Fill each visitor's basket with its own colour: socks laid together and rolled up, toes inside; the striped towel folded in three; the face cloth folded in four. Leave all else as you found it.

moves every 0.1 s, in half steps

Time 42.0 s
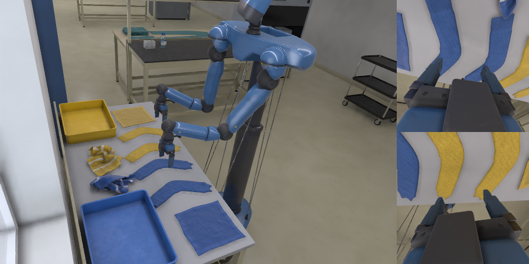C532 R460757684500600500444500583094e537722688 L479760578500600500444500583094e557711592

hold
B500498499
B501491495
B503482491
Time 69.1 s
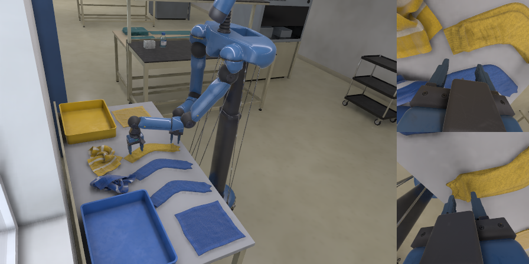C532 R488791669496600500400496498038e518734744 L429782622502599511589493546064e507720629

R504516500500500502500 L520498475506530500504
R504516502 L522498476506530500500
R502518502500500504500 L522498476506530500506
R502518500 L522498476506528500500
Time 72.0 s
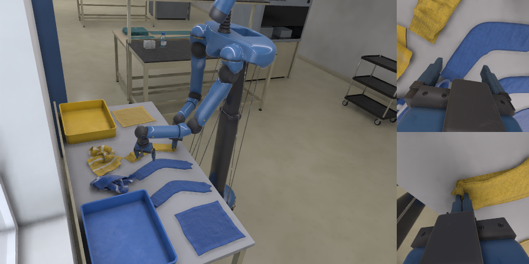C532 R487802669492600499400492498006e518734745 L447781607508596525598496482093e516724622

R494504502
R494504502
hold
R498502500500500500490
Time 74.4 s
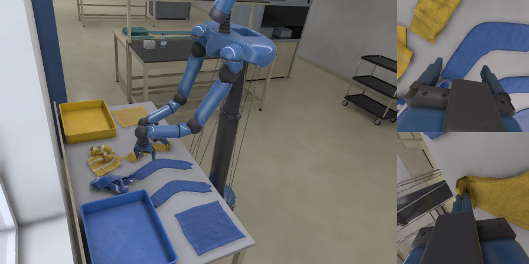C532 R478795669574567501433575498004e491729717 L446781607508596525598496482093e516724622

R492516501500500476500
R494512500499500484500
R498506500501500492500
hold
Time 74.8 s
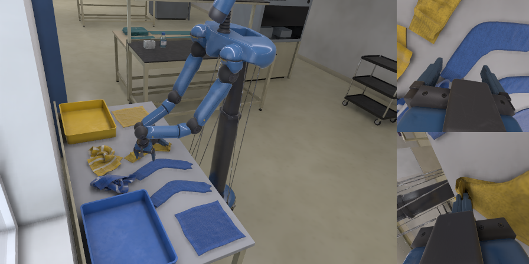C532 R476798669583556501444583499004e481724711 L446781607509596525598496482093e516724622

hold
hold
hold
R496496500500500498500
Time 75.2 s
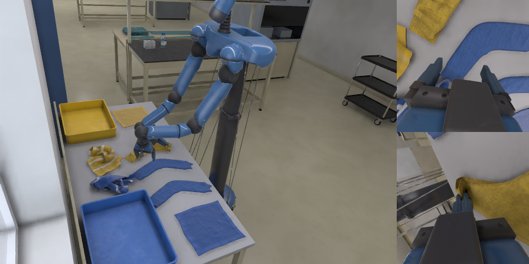C532 R476798669583556501444583499004e481724711 L447781607509596525598496482093e516724622

R490492501
R486494501500500496500
R484498501
R484502499500500496500
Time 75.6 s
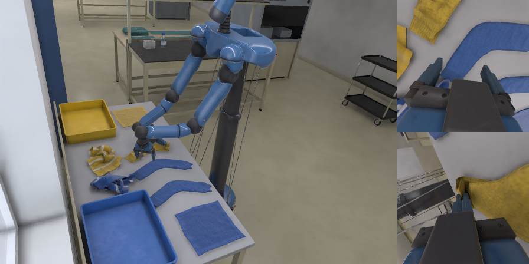C532 R473797669584554501446584499004e477721709 L446781607509596525598496482093e516724622

R488504499
hold
hold
R500500502
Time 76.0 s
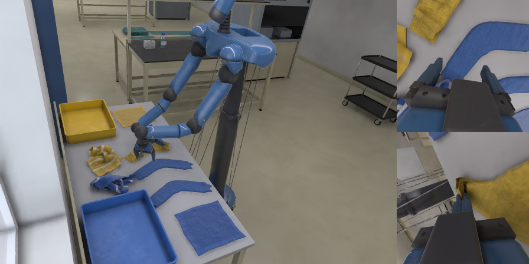C532 R472797669585553501447585499004e473718706 L446781607509596525598496482093e516724622

hold
hold
hold
hold
hold
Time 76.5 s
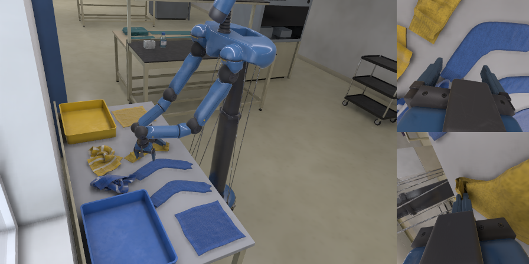C532 R472797669585553501447585499004e473718706 L446781607509596525598496482093e516724622

hold
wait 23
R500498500500500500510
R500496500500500500511
R500494500
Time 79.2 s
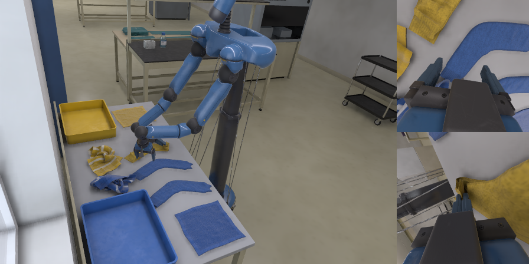C532 R471797669585553501447585499004e473718707 L446781607509596525598496482093e516724622

R500494500500500500516
R498494500
R494494500
R488492499500500504500
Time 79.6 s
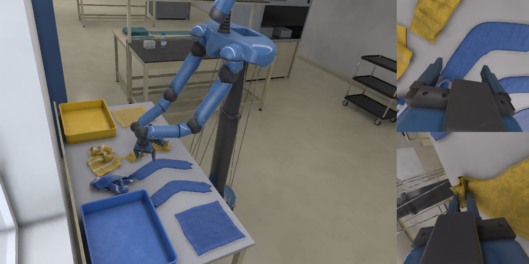C532 R470796669584554501446584499020e474718707 L446781607509596525598496482093e516724622

R484490501499500508500
R482488501499500508500
R478486500499500510504
R476486500499500510500
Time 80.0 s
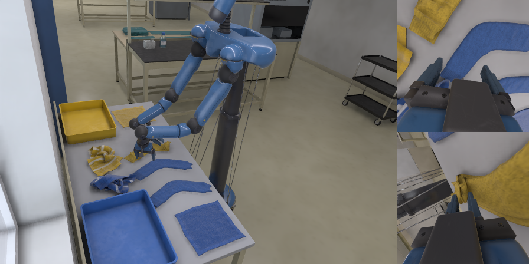C532 R466793669580560501440580498024e476721709 L446781607509596525598496482093e516724622

R474488500501500510511
R470488500501500512500
R470490500499500514505
R474494500499500514500
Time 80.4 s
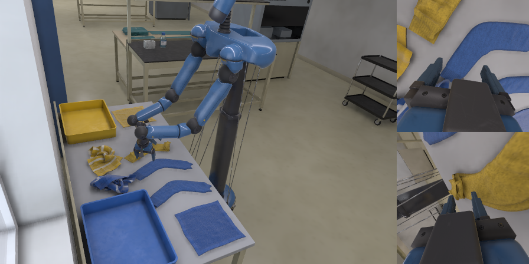C532 R459791669574567501433574498040e477721711 L446781607509596525598496482093e516724622

R480496501499500510500
hold
hold
R500500500
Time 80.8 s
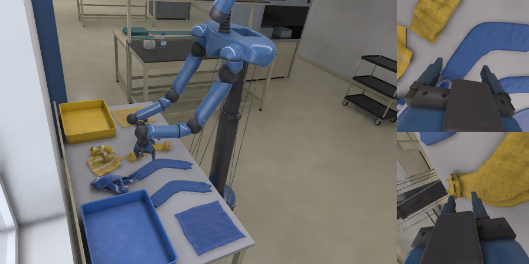C532 R457790669572569501431572498040e477722711 L446781607509596525598496482093e516724622

hold
R500498500500500502500
R504498500498502506500
R510496501495504512504
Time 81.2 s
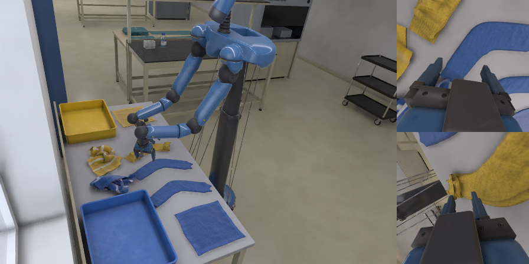C532 R458790669570572499428570498040e478723712 L446781607509596525598496482093e516724622

R514492501493506518500
R518490501488508523506
R520490499488508525500
R520492499488508525509
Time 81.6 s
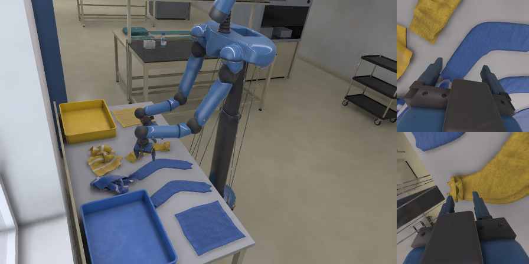C532 R462788669556582490417556497049e491730720 L447781607509596525598496482093e516724622

R518494499488508525500
R518496499488508525500
R518498499490506527500
R520500501494502528504
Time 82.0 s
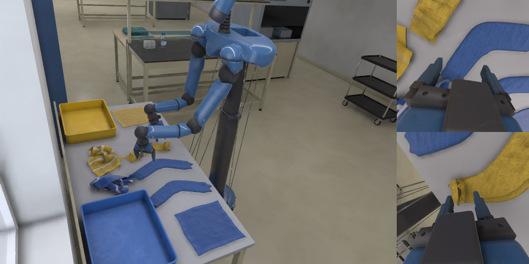C532 R466787669537591480407537498053e505734729 L446781607509596525598496482093e516724622

R520502501498500528500
R518502499498502530500
R518502499498500530500
R520502501500500530503
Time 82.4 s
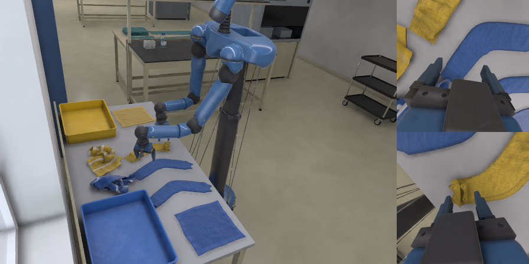C532 R470788669516597479401515498056e515735737 L446781607509596525598496482093e516724622

R520500501500500530500
R518500499500500530500
R518500499500500530500
R518500499498500530500
